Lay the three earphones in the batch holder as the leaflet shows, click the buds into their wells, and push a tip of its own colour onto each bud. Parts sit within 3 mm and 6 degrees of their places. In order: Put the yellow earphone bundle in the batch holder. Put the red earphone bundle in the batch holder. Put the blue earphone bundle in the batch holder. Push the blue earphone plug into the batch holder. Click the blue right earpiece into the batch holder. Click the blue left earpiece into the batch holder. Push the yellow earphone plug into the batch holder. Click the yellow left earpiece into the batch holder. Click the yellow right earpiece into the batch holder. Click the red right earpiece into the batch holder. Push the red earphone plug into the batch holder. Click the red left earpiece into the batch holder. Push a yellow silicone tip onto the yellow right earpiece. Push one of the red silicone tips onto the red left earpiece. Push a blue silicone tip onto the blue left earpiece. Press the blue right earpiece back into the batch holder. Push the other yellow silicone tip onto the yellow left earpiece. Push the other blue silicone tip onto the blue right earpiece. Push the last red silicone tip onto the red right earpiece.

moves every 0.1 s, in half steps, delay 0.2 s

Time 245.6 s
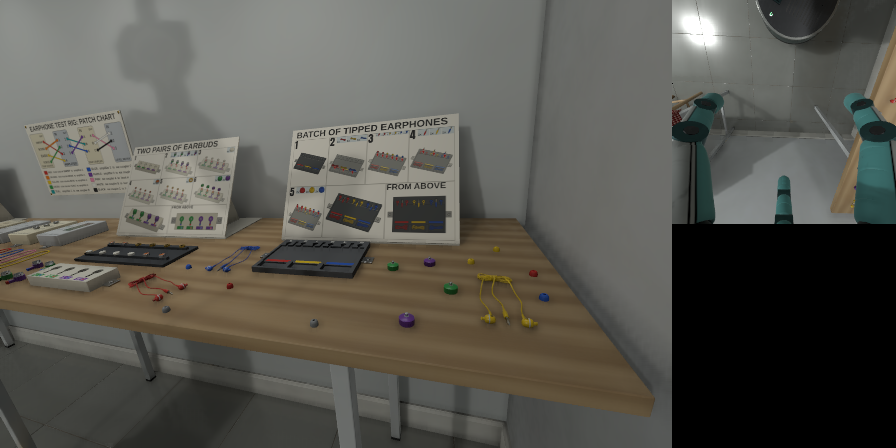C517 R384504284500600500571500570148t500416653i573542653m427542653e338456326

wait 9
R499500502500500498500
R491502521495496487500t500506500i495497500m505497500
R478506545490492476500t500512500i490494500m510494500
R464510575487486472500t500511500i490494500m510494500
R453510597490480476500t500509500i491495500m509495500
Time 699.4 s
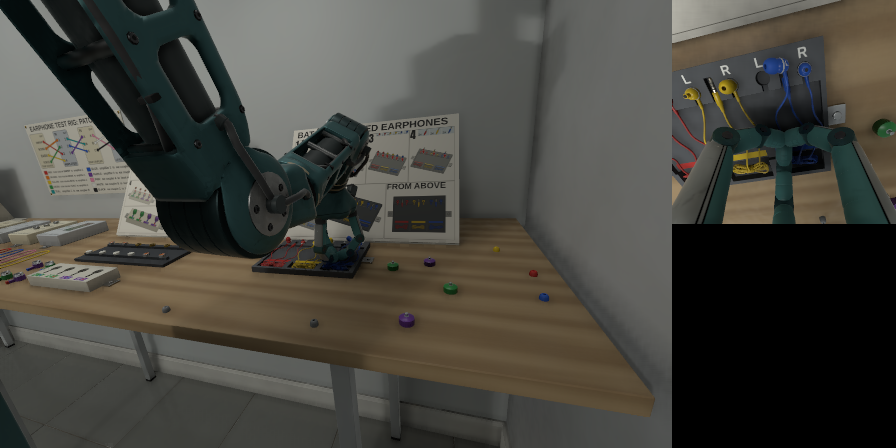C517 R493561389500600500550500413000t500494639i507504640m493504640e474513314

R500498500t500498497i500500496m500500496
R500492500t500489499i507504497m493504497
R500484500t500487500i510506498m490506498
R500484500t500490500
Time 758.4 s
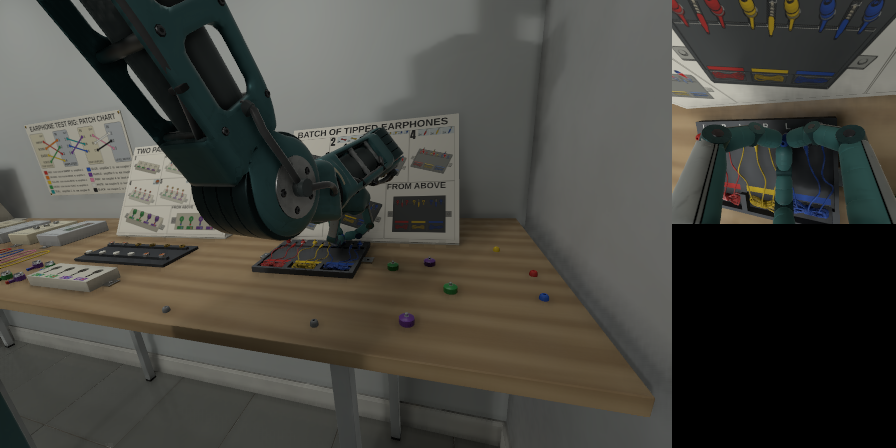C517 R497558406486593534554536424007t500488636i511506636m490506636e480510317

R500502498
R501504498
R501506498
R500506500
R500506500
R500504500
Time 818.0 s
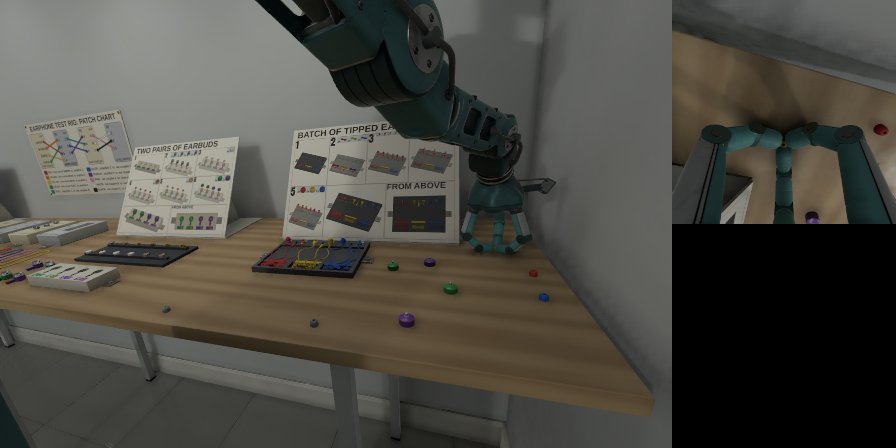C517 R572564386506600499445502417006t500488635i509505636m490506635e513483331

hold
R502476500
R496450501500498500500
R471438507500490500500
R439444514498480500500
R410466521499470502500
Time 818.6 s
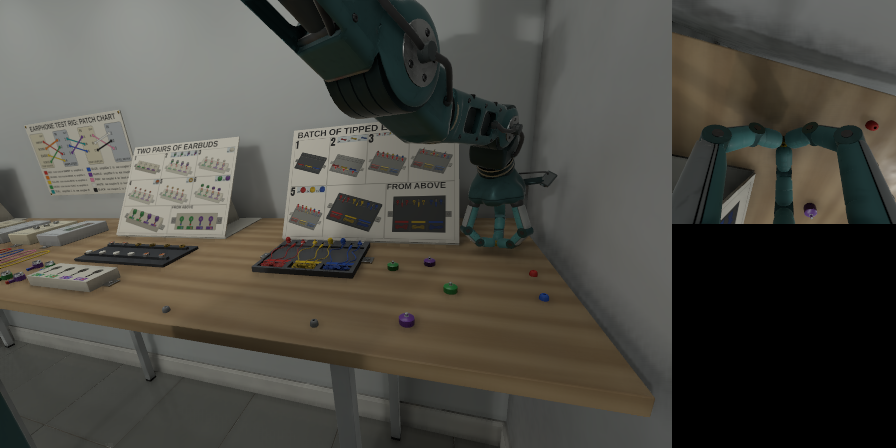C517 R572559386506600499445502416006t500488636i509505636m490506636e510487329

R393488527499462502500
R386502531499454502500
R386502531499450502500
R386500529499446504500t500502499m504497497
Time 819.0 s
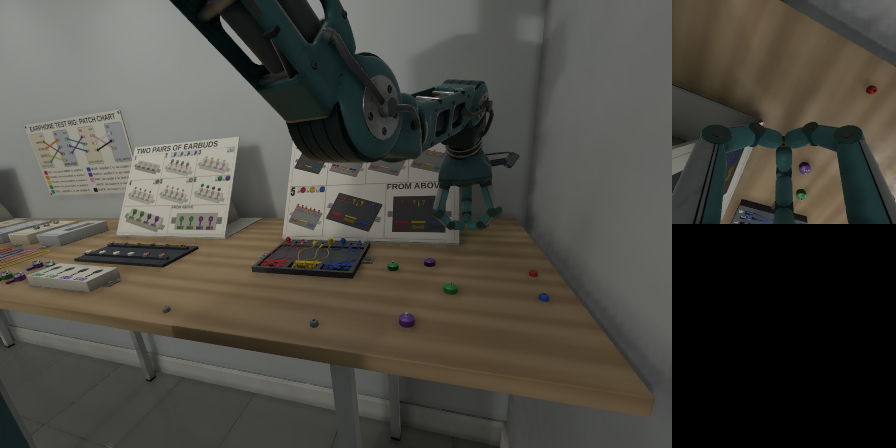C517 R555552390506600499462502407006t500488636i509505636m490506636e500497326

R388500529499444504500
R388500529499444504500
R386502529499444502500
R388502529500446502500
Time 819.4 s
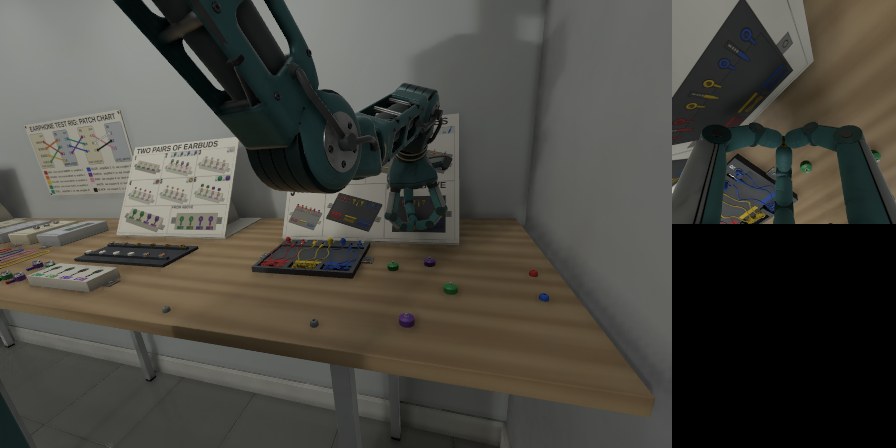C517 R532552396505600501500501400006t500488636i509505636m490506636e490503325

R388502529501446504500
R390500528501450504500
R390500528500456502500
R399500526500464502500
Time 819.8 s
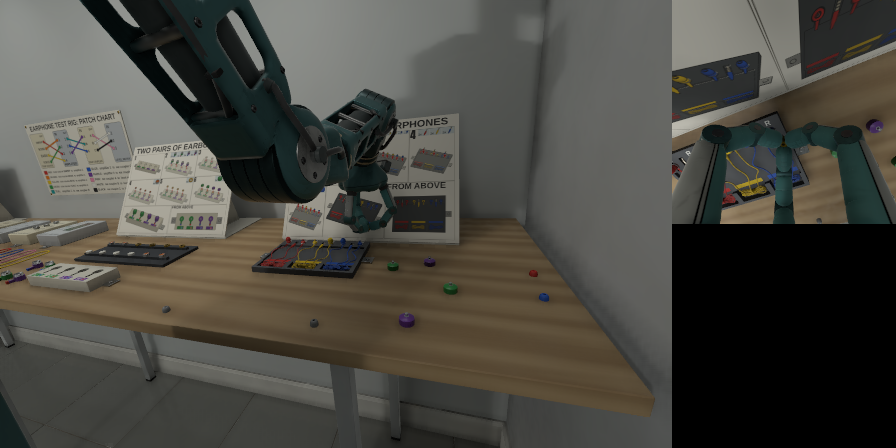C517 R505552403503600502543501410006t500488636i509505636m490506636e481504328

R415500522500472502500
R434500517500480502500
R454500512500488500500
R475500506500494500500
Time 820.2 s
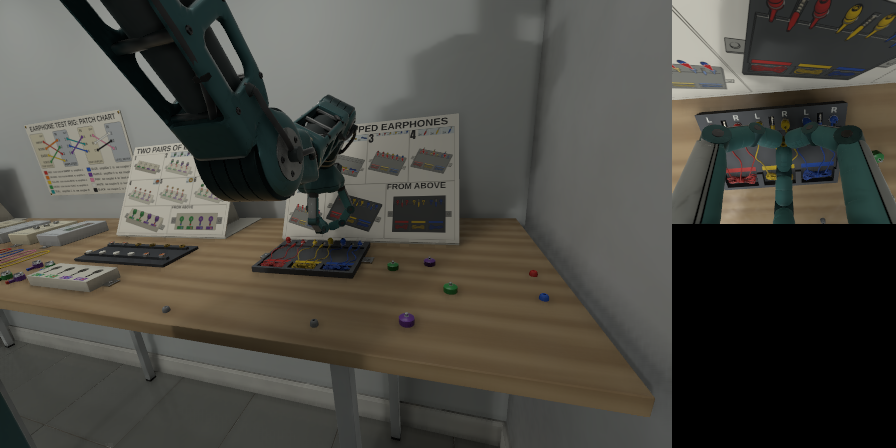C517 R487552408502600503562501421006t500488636i509505636m490506636e476504330

hold
R500500498500500502500
hold
hold
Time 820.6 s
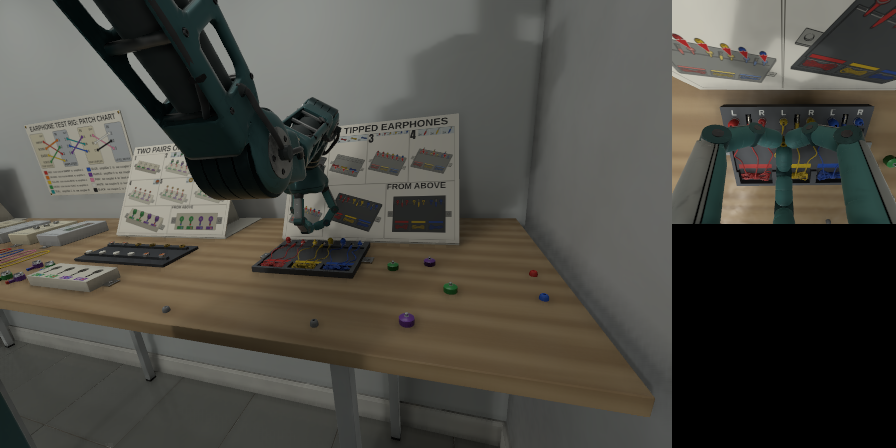C517 R481552410502600503567501426006t500488636i509505636m490506636e474504331

hold
R504516507
R505528513
R505526511
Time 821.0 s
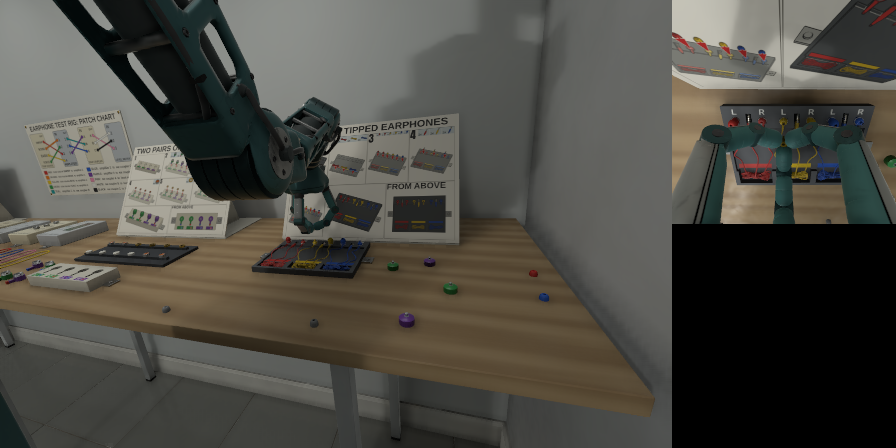C517 R481552409502600504567502425006t500488636i509505636m490506636e474504331

R503516505
R502510500
R500508498
R500506498
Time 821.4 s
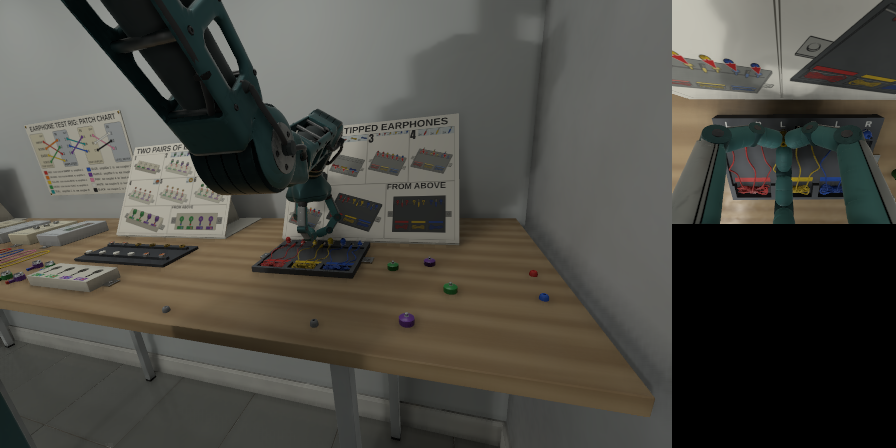C517 R482557411502600503566501425006t500488636i509505636m490506636e474503333

R500506500
R500506502m504496496
R500506500
R500508500
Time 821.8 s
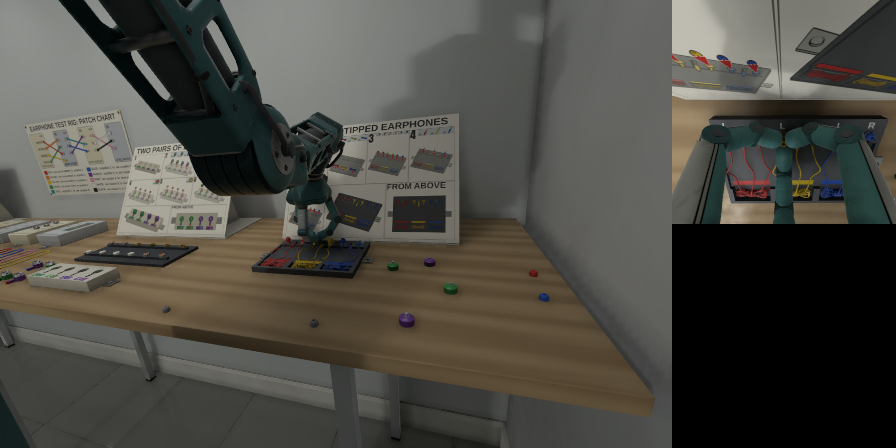C517 R482558411502600503567501425006t500488636i509505636m490506636e474503333

hold
R500506500
Rt500502500m504496498
hold
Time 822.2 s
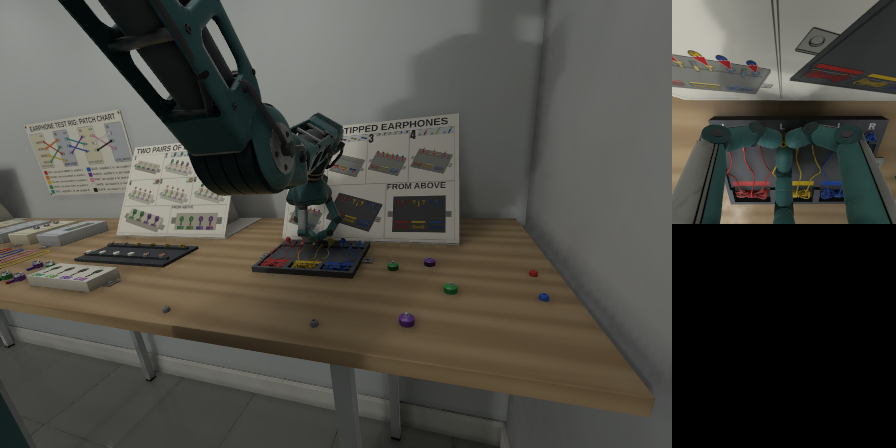C517 R482559411502600504566502425007t500488636i509505636m489506635e474503333

Rm504496498
Rt500502499m504496497
R500500500
R502496500
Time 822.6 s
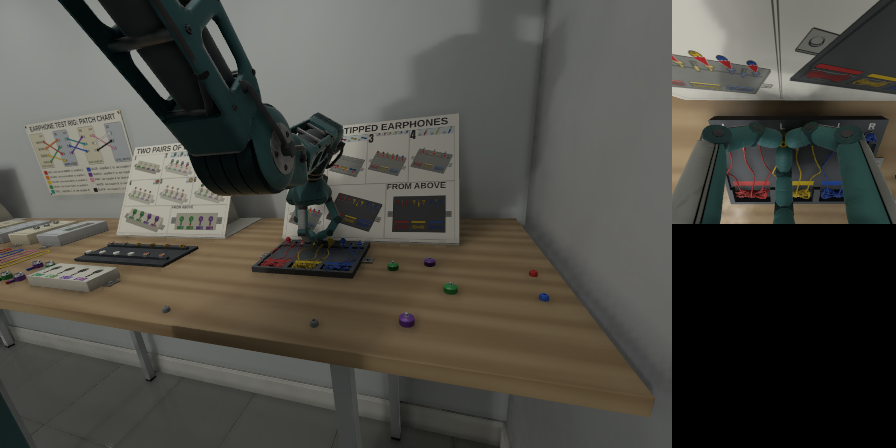C517 R482559411502600504566502425007t500488636i509505636m489506635e474503333

R502498500
R502504500
R500506500
R500506498
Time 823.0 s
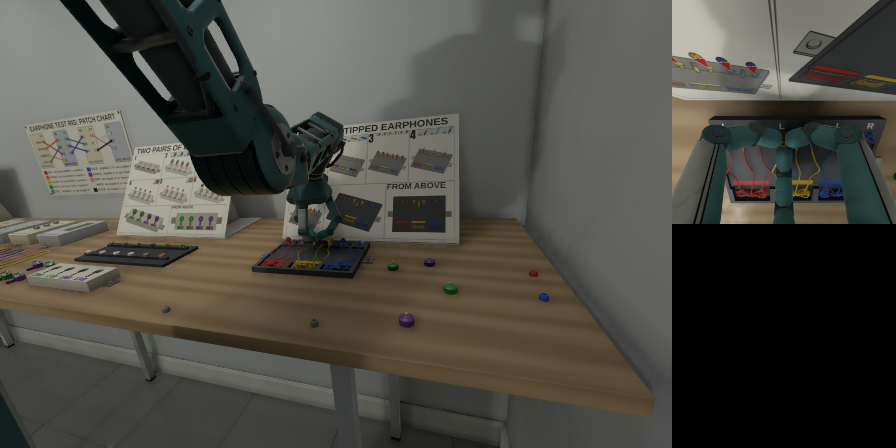C517 R482558411502600503567501425007t500488636i509505636m489506635e474503333

hold
hold
Rm504496497
Rm504496497
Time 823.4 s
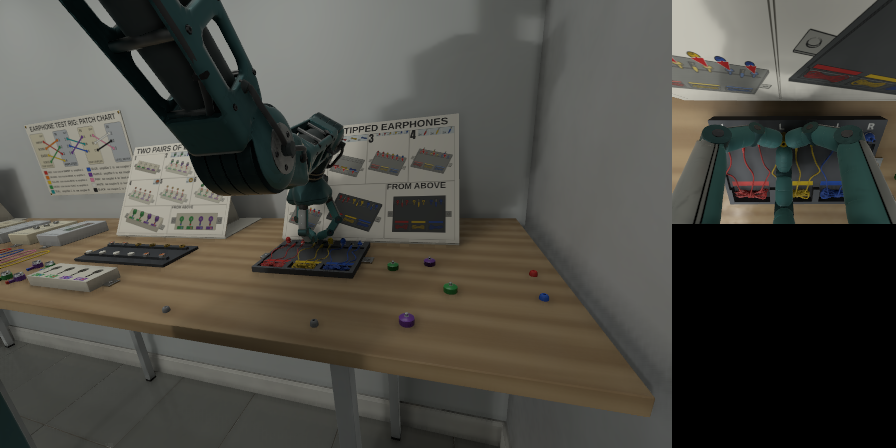C517 R482559411502600504566502425007t500488636i509505636m490506635e475503333

Rm504496497
Rm504496497
R500504500m504496497
R500500500m504496497
R498496500m504496498
R499500502m504496497
R500504502m504496497
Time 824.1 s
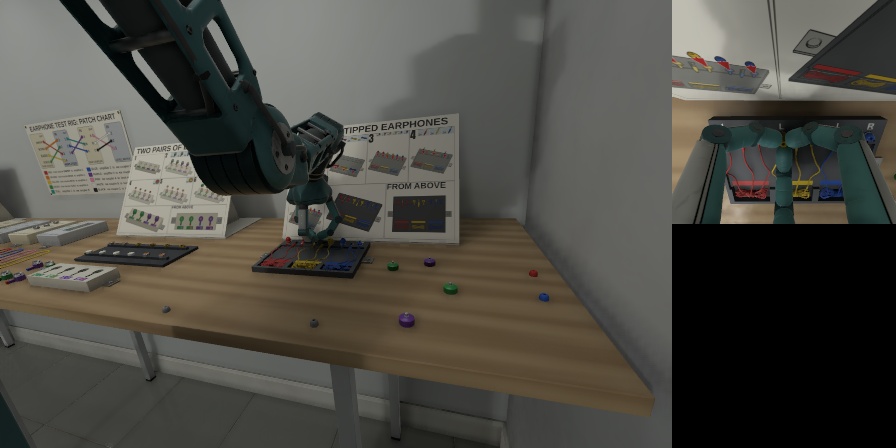C517 R482558411502600503566502425007t500488636i509505636m490506635e475503333

R500506500m504496497
Rm504496497
Rm504496497
Rm504496497
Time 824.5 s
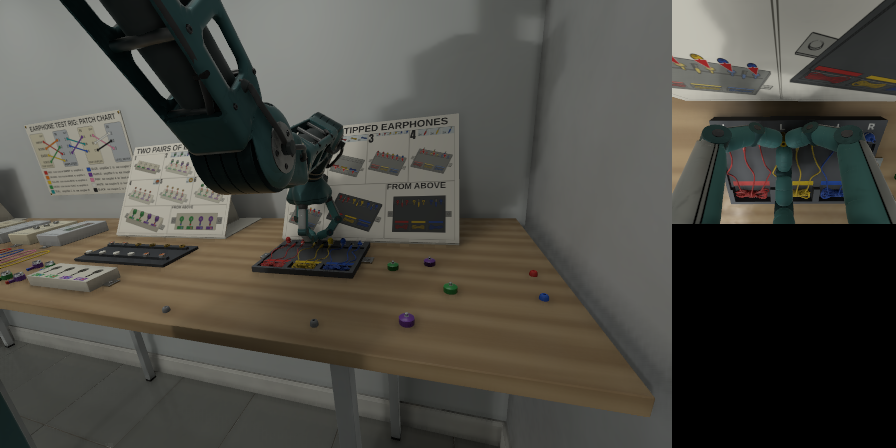C517 R482558411502600504566502425006t500488636i509505636m490506635e474503333

Rm504496497
Rm504496497
Rm504496497
Rm504496497
Rm504496497
R500500500m504496497
R500496500m504496497
R498500500m504496497
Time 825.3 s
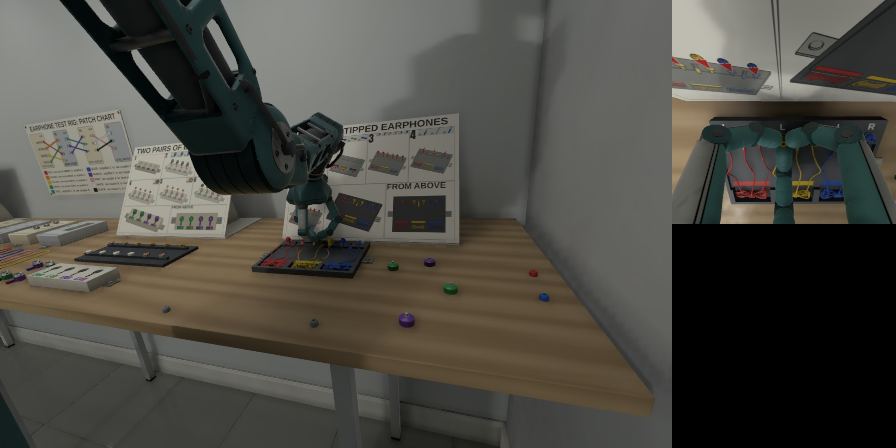C517 R482558411502600504566502425006t500488636i509505636m490506635e474503333

R498504500i497498498m504496496
R500506498m504496496
R500506498m504496497
Rm504496497
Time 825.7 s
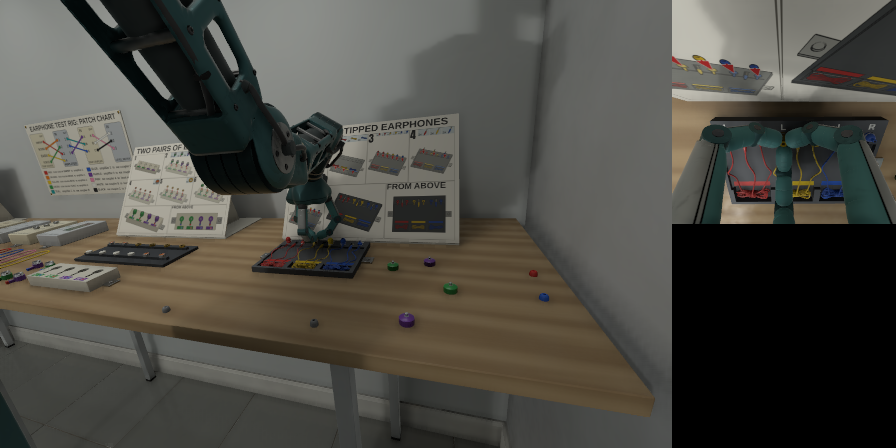C517 R482558412502600504566502425006t500488636i510505636m490506635e474503333

R500506500m504496497
Rm504496497
Rm504496497
Rm504496497
Rm504496497
Rm504496497
R500500498m504496497
R500496498m504496497
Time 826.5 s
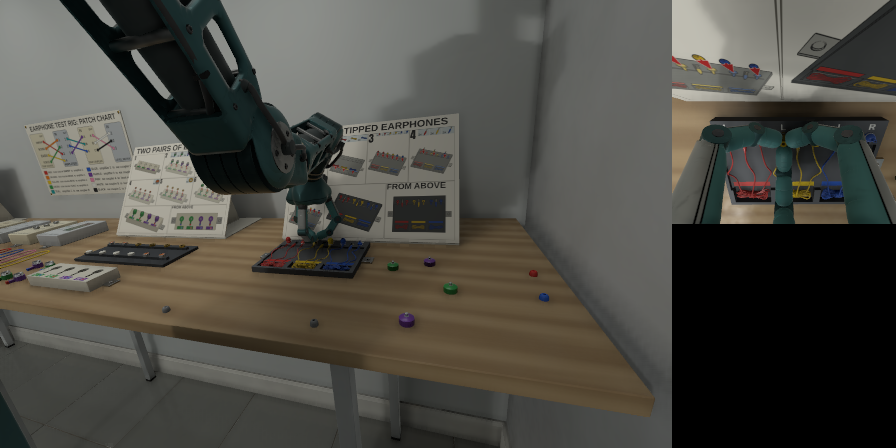C517 R482558412502600504566502425007t500488636i510506636m490506635e474503333

R500500498m504496497
R500504500m504496497
R500506500m504496497
R500506500m503496497
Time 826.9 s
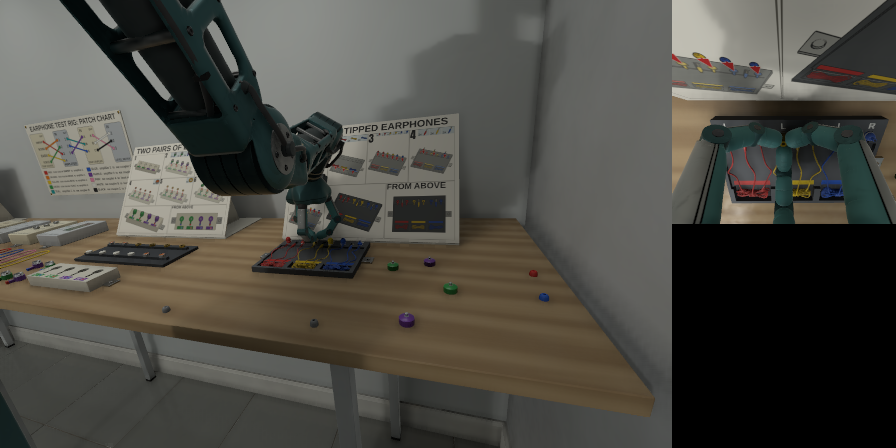C517 R481558411502600504566502425006t500488636i510506636m490506635e474503333

Rm503496497
Rm503496497
Rm503496497
R500506498m503496497
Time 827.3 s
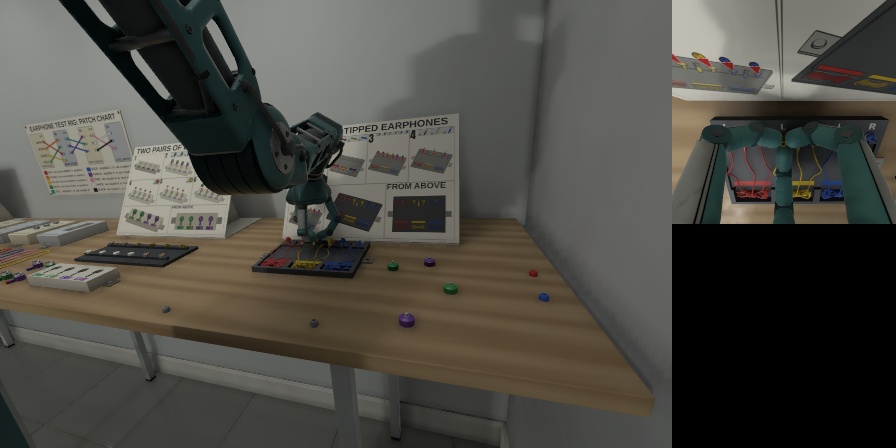C517 R481558411502600504566502425007t500488636i510506636m490506635e474503333

Rm503496498
Rm503496498
Rm503496498
R500500498m503496498
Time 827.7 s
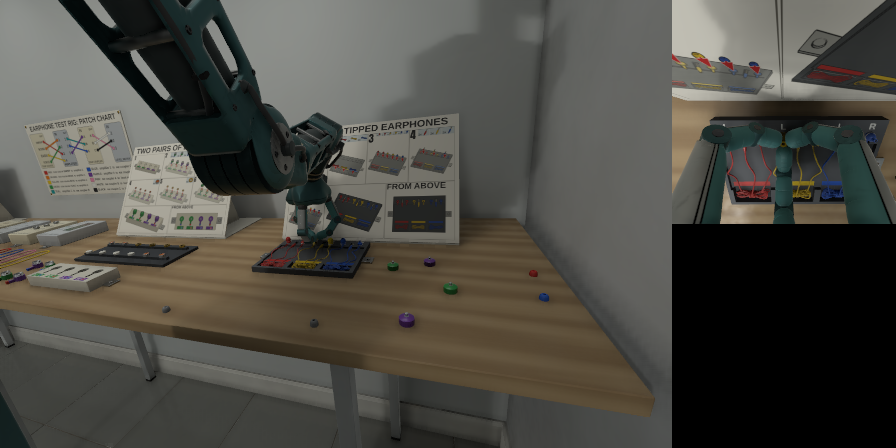C517 R481559411502600504566502425007t500488636i510506636m490506635e474503333

R500496498m503496498
R500500498m504496497
R500504500m504496497
R500506500m504496497
